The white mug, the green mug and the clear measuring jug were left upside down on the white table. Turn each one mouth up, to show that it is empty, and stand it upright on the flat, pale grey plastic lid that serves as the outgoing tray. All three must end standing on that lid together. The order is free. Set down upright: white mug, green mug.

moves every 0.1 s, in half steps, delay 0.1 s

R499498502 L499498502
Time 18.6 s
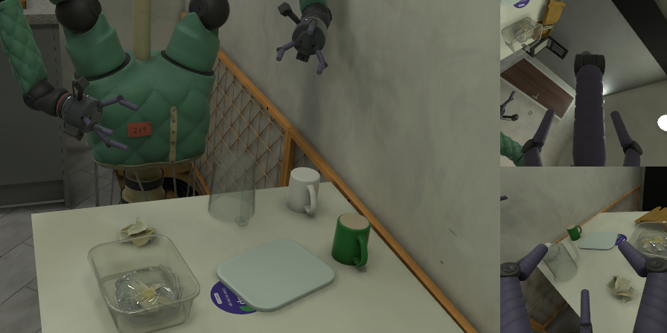C528 R439663580590513459463475410102e360571615 L537620609478511403591468475102e517542708

L502504494506500502500
L505518482516502504500
L512538464534502507500
L522562444550502511500
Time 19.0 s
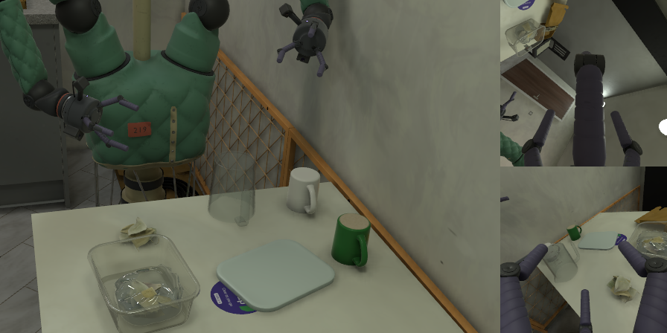C528 R439663580590513459463475410102e360571615 L537622607477516404592470474102e518542707

L534580429562498511500
L542594424567494509500
R499496502 L551596423565488504500
L556592423560486500500
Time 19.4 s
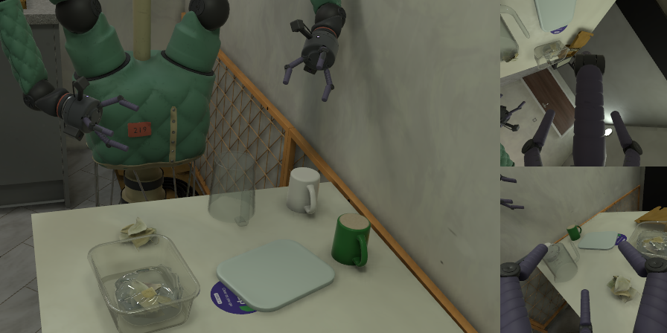C528 R439663580590513459463475410102e360571615 L542635596476545414593486466102e523544700

L557588424552484494500
L558586422544484491500
L554584422538484489500
L550584421533486487500
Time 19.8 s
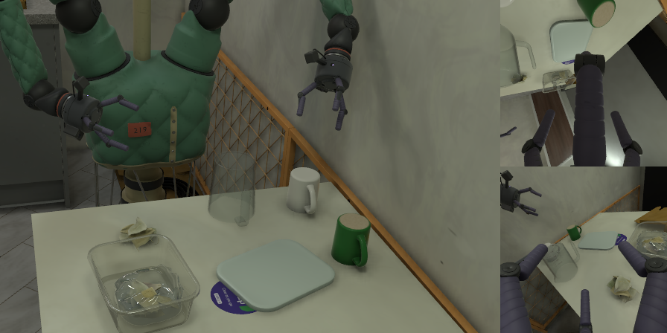C528 R439662580590513459463475410102e360571615 L552651583483569430595494471102e531549686

L547584424530488484500
L544584425526490482500
L540586430524490482500
L539586433522490481500
